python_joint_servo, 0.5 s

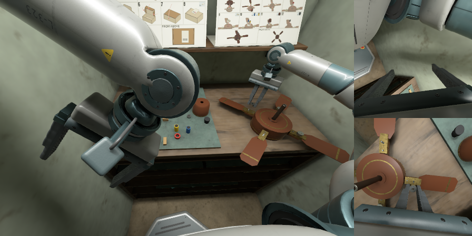R joints 79 68 -73 91 -94 97 -102, 584 -530 96, 0 0 -100, 82 57 0, 23. L joints 130 4 -96 136 -40 102 -79, 276 147 290, 2 71 -70, 30 67 68, 128. Torso joints 711. Base. Camera 133 -19 556, 67 -13 -73, -19 -98 0
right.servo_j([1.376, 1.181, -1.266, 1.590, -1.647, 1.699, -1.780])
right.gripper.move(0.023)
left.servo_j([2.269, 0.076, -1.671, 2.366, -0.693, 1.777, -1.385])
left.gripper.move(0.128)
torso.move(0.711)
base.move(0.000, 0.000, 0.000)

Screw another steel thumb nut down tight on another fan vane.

right.servo_j([1.364, 1.188, -1.266, 1.629, -1.645, 1.690, -1.748])
right.gripper.move(0.000)
